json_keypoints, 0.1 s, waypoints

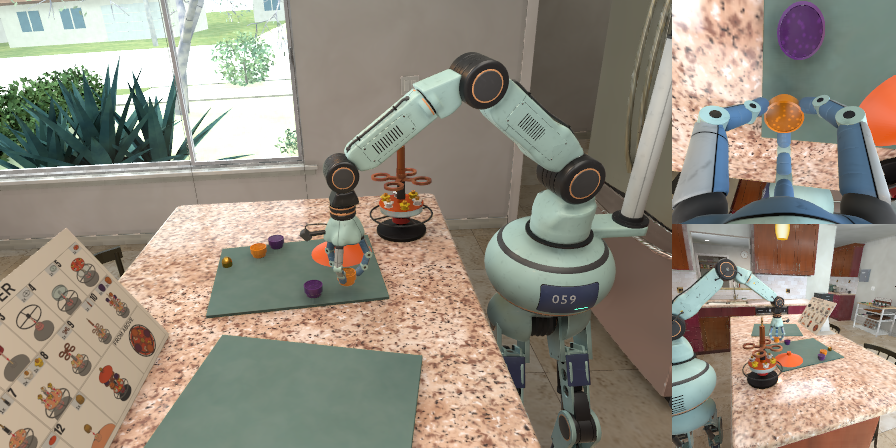R 128 -562 982, 0 0 -100, -96 28 0, 40, tips 0 -28 146, 24 14 146, -24 14 146. Base. Camera 1160 -528 1590, -91 -4 -42, -2 100 -6
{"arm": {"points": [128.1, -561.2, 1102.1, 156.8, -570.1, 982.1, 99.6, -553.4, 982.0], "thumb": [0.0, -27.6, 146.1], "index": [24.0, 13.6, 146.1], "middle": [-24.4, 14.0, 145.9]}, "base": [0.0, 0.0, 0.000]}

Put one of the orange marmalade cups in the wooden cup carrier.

{"arm": {"points": [106.7, -551.0, 1140.7, 127.6, -557.3, 1020.6, 84.9, -544.2, 1020.8], "thumb": [0.0, -15.8, 141.6], "index": [7.7, 4.9, 139.4], "middle": [-8.8, 5.2, 139.3]}, "base": [-0.2, 0.0, 0.000]}
